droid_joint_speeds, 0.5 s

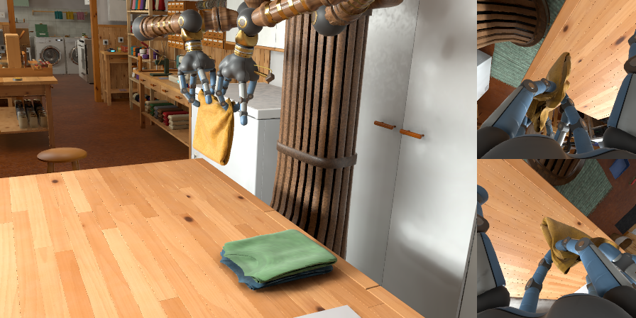R joints 33 81 -89 129 84 -82 21, 470 32 1146, -3 24 -97, 27 94 22, 195, tips 0 -142 158, 12 -1 176, 0 120 173, -12 1 175. L joints 69 105 -101 143 93 -55 -35, 446 194 1157, 4 -28 -96, 29 92 -25, 195, tips 0 151 152, 13 -1 178, 0 -121 173, -10 1 176. Torso joints 473. Base. Camera 1270 1514 1440, -52 -80 -28, -84 54 3

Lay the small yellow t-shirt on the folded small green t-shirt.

[0.00, 0.00, 0.00, 0.00, 0.00, 0.00, 0.00, 0.00, 0.000, 0.000, 0.000, 0.000, 0.000, 0.000, 0.000, 0.000, 0.000, 0.000, 0.000, 0.000, 0.00, 0.00, 0.00, 0.00, 0.00, 0.00, 0.00, 0.00, 0.000, 0.000, 0.000, 0.000, 0.000, 0.000, 0.000, 0.000, 0.000, 0.000, 0.000, 0.000, 0.000, 0.000, 0.023, 0.000]
